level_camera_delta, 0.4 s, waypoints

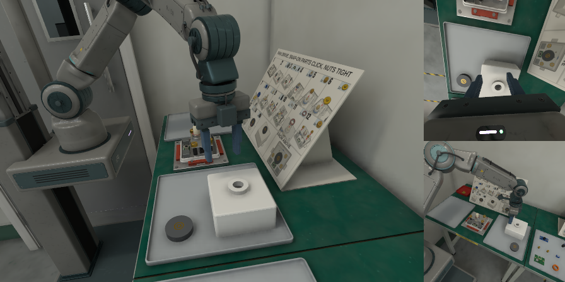R 1 253 427, -1 100 -1, 94 1 35, 54. Base. Camera 376, -4 47 88, 100 9 0

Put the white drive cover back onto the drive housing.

R523518454500402500500 B500500500
